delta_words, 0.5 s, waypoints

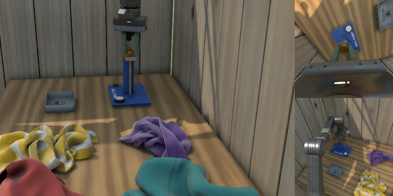R -54 381 1422, 0 100 0, -99 0 16, 29. Base. Camera 575, 1 37 93, 100 -2 0

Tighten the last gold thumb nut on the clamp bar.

R right 0 cw 17 open 15 B500500500
